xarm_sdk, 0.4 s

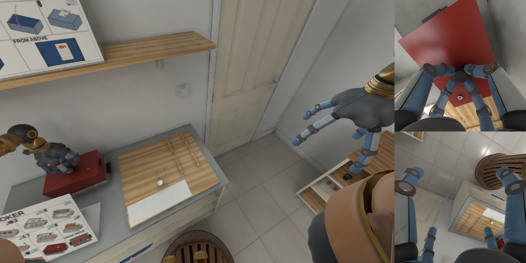R 355 -480 529, 0 0 -100, 0 100 0, 195, tips 0 -110 179, 109 0 179, 0 109 179, -109 0 179. L 583 655 171, 0 0 -100, 80 61 0, 32, tips 0 26 180, 25 -5 179, 0 -25 178, -26 0 178. Base. Camera 111 -10 904, 66 -8 -75, -12 -99 0
right.set_servo_cartesian([355.1, -479.7, 529.4, -179.9, 0.2, -180.0])
right.set_gripper_position(850)
right.move_thumb(0.0, -109.6, 178.9)
right.move_index(109.4, 0.0, 179.0)
right.move_middle(0.0, 109.4, 179.0)
right.move_ring(-109.4, 0.0, 179.0)
left.set_servo_cartesian([583.1, 654.8, 170.7, 180.0, -0.1, 127.3])
left.set_gripper_position(138)
left.move_thumb(0.0, 26.3, 180.2)
left.move_index(24.9, -5.1, 178.8)
left.move_middle(-0.1, -24.9, 178.2)
left.move_ring(-25.6, 0.3, 178.1)
base.move(0.0, 0.0, 0.0)

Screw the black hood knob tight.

right.set_servo_cartesian([355.3, -479.4, 529.5, -180.0, 0.1, -180.0])
left.set_servo_cartesian([583.4, 654.8, 169.2, 180.0, -0.1, 127.2])
left.set_gripper_position(212)
left.move_thumb(0.0, 35.4, 178.7)
left.move_index(34.8, -2.0, 178.7)
left.move_middle(-0.8, -33.8, 178.2)
left.move_ring(-35.5, 0.1, 178.1)
base.move(0.2, -0.1, 0.0)
